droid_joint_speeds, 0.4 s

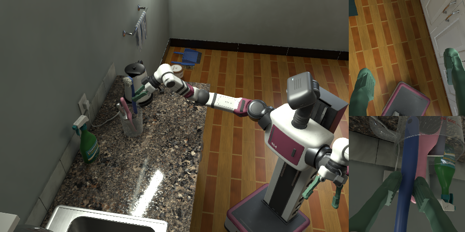R joints 58 70 66 44 -86 20, 547 -622 210, 71 -33 -63, 51 85 13, 17. L joints 40 135 124 -60 80 84, 296 295 220, 53 20 -83, 67 -70 26, 100. Torso joints 636. Camera 1074 493 1243, -41 -59 -69, -82 58 -1

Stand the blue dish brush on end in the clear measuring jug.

[-0.35, 0.06, 0.20, 0.17, 0.16, 0.16, 1.00, 0.00, 0.00, 0.00, 0.00, 0.00, 0.00, 0.00, 0.000]
